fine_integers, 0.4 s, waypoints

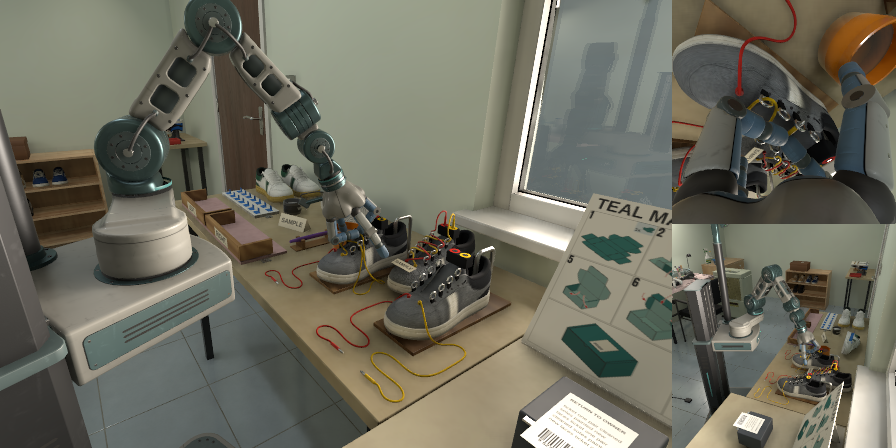R 516 -135 91, 36 -24 -90, 80 -41 43, 0, tips 0 -7 128, 97 0 156, 0 9 128, -98 0 156. Base. Camera -229 -583 456, 77 54 -35, 58 -82 0
51583,-13475,9053,23250,14115,2606,0,0,-683,12782,9728,0,15578,0,855,12785,-9797,0,15554,0,0,0

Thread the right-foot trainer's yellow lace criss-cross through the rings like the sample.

52415,-12434,9031,22132,15521,2518,0,0,-137,12236,9777,0,15575,0,-42,11938,-9720,0,15621,-8,0,-16
